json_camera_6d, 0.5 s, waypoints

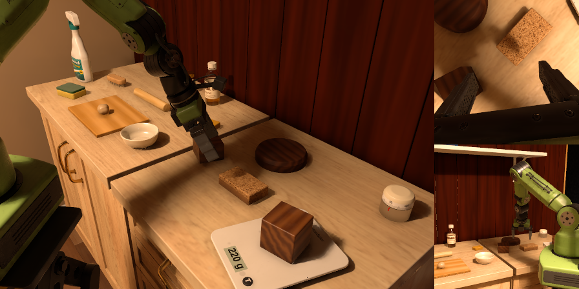R -13 -3 867, 44 77 46, 3 50 -86, 94. Camera 1408, 0 -87 -50
{"arm": {"position": [-0.013, -0.003, 0.867], "rotation": [0.897, -0.393, -0.203, 0.025, 0.503, -0.864], "gripper": 0.094}}

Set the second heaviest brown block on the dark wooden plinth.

{"arm": {"position": [-0.073, -0.045, 0.958], "rotation": [0.762, -0.642, -0.079, 0.316, 0.476, -0.821], "gripper": 0.094}}
